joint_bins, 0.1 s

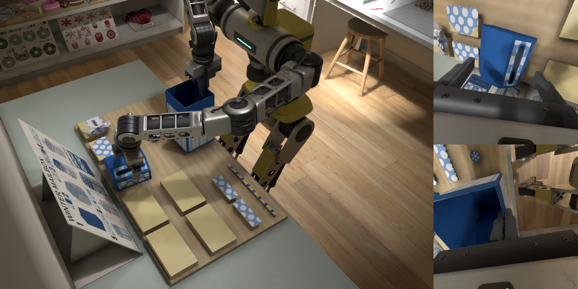R joints 150 2 -123 118 -33 51 161, 276 8 208, -1 0 -100, -100 -7 1, 2. L joints 89 16 -96 49 -65 75 -156, 587 66 112, -3 -39 -92, 8 92 -39, 110. Torso joints 379. Base. Camera 854 924 1018, -41 -59 -70, -83 56 2

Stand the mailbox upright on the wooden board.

127 127 127 129 127 126 129 0 126 127 128 127 127 126 128 255 128 128 128 128
